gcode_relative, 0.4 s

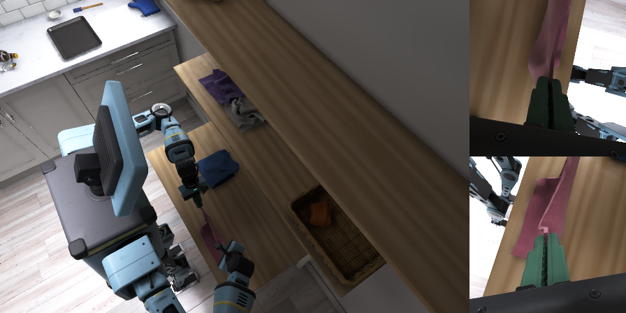R 263 -280 1001, -1 57 -82, 85 43 29, 3. L 269 -59 999, -6 -41 -91, -100 1 6, 3. Base. Camera 158 -553 2236, 26 43 -87, 85 -53 -1

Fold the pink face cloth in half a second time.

T1 G91 G1 X0.4 Y3.3 Z46.5 A3.6 B9.8 C-5.0 S0.6
T2 G91 G1 X-2.9 Y4.7 Z45.5 A-3.5 B3.0 C-0.6 S0.0
